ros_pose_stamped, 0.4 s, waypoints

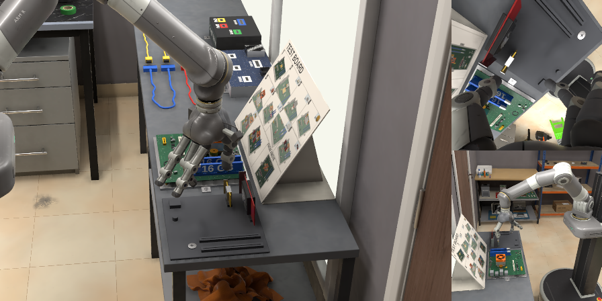R 613 -29 106, 0 0 -100, -86 -51 0, 88, tips 0 -64 176, 30 124 157, 0 47 177, -30 125 157. Camera 272 -1519 1106, 21 83 -52, 97 -23 3
pose: {position: {x: 0.6129, y: -0.0286, z: 0.1058}, orientation: {x: -0.868, y: 0.497, z: 0.000, w: 0.001}}
gripper: {position: 0.0878}
thumb: {thumb_x: 0.0000, thumb_y: -0.0638, thumb_z: 0.1761}
index: {index_x: 0.0303, index_y: 0.1243, index_z: 0.1571}
middle: {middle_x: 0.0000, middle_y: 0.0473, middle_z: 0.1769}
ring: {ring_x: -0.0303, ring_y: 0.1247, ring_z: 0.1571}

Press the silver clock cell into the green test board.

pose: {position: {x: 0.5912, y: -0.0771, z: 0.1015}, orientation: {x: -0.945, y: 0.327, z: -0.002, w: 0.000}}
gripper: {position: 0.0553}
thumb: {thumb_x: 0.0000, thumb_y: -0.0484, thumb_z: 0.1762}
index: {index_x: 0.0303, index_y: 0.1246, index_z: 0.1567}
middle: {middle_x: 0.0000, middle_y: 0.0278, middle_z: 0.1606}
ring: {ring_x: -0.0303, ring_y: 0.1246, ring_z: 0.1572}
